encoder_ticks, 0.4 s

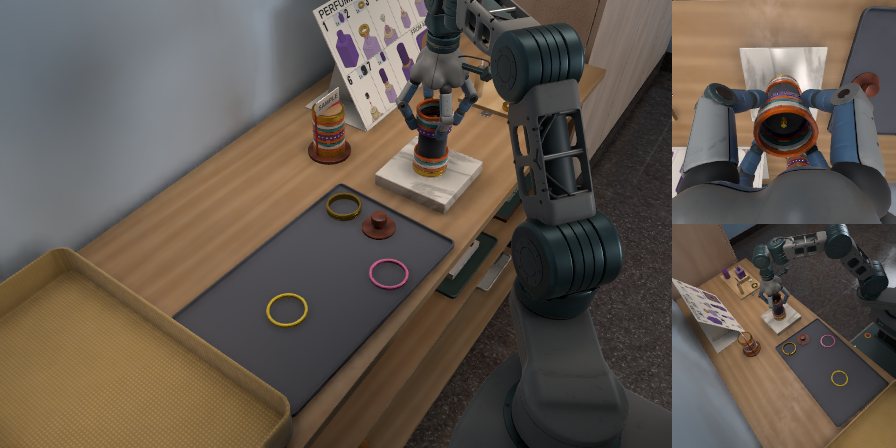R joints 57 -19 31 69 0 80 -82, 508 -418 154, 0 0 -100, 72 70 0, 65, tips 0 -42 157, 42 0 157, 0 42 157, -42 0 157. Torso joints 513. Base. Camera 56 508 843, 44 -57 -69, -81 -59 -2
2699,1828,2400,2837,2051,2957,1111,65,0,-42,157,42,0,157,0,42,157,-42,0,157,513,0,0,2048

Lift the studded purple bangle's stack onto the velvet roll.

2742,1770,2425,2905,2050,2862,1127,51,0,-36,155,31,0,155,0,32,155,-31,0,154,514,0,0,2048
